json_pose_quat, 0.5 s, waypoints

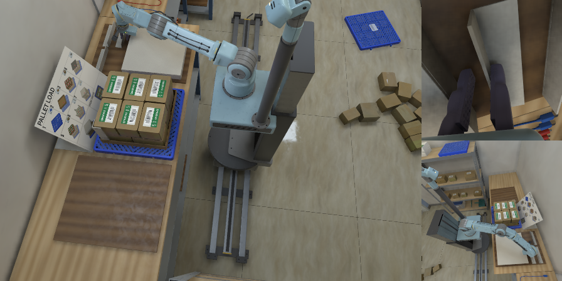R 740 -288 42, 22 0 -98, 98 0 22, 19. Base. Camera 106 856 1391, 4 -39 -92, -99 -12 0
{"arm": {"position": [0.740, -0.288, 0.042], "rotation": [0.076, 0.702, 0.704, 0.078], "gripper": 0.019}, "base": [0.000, 0.000, 0.000]}

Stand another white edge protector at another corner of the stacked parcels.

{"arm": {"position": [0.736, -0.288, 0.042], "gripper": 0.000}}
